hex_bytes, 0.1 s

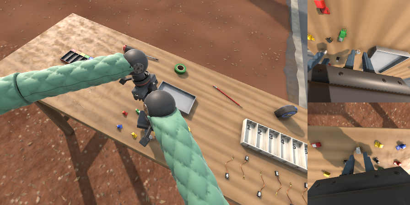R 57 586 227, 0 100 0, -98 0 19, 27. L 57 585 359, 37 91 -20, 48 0 88, 23. Camera 621, 9 85 53, 99 -11 0

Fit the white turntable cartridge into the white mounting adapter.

8017FE822800800800C167FE7FF820800800800CB9
